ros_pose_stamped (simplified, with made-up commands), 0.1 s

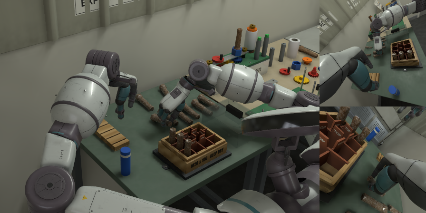R 834 -163 47, 24 1 -97, 2 100 2, 7, tips 21 37 153, 24 75 155, 9 55 80. L 759 95 253, 0 1 -100, -49 87 0, 34, tips 21 -20 153, 21 -95 155, 9 -54 93. Base. Camera -322 857 1126, 64 -54 -55, -63 -78 3
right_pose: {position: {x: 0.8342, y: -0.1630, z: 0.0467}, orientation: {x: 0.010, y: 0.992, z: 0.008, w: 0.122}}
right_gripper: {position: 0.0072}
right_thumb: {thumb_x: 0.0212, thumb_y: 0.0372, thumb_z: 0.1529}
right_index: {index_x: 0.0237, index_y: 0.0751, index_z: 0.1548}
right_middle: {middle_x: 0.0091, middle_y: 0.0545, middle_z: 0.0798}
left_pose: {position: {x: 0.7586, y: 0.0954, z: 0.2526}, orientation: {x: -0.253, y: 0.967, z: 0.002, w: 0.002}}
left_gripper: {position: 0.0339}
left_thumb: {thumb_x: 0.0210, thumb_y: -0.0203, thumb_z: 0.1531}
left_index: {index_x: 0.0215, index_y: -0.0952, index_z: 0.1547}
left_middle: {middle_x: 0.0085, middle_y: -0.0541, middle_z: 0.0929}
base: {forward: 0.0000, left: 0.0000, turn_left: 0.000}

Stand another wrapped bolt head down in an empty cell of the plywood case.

right_pose: {position: {x: 0.8341, y: -0.1623, z: 0.0917}, orientation: {x: 0.012, y: 0.992, z: 0.008, w: 0.123}}
right_gripper: {position: 0.0000}
right_thumb: {thumb_x: 0.0231, thumb_y: 0.0553, thumb_z: 0.1479}
right_index: {index_x: 0.0267, index_y: 0.0561, index_z: 0.1488}
right_middle: {middle_x: 0.0090, middle_y: 0.0549, middle_z: 0.0787}
left_pose: {position: {x: 0.7578, y: 0.0958, z: 0.2534}, orientation: {x: -0.253, y: 0.967, z: 0.002, w: 0.002}}
left_thumb: {thumb_x: 0.0212, thumb_y: -0.0199, thumb_z: 0.1531}
left_index: {index_x: 0.0211, index_y: -0.0945, index_z: 0.1547}
left_middle: {middle_x: 0.0085, middle_y: -0.0542, middle_z: 0.0928}
base: {forward: -0.0001, left: 0.0002, turn_left: 0.000}
